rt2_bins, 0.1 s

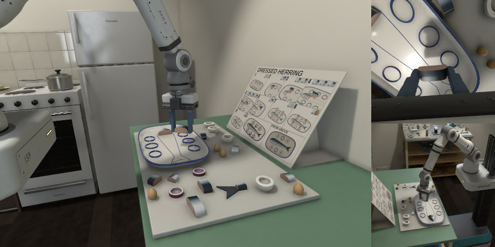R 544 201 86, 1 0 -100, 77 -64 1, 51. Camera 350 -506 327, 27 92 -29, 95 -29 -4

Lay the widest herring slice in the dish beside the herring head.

0 123 148 127 127 128 154 137
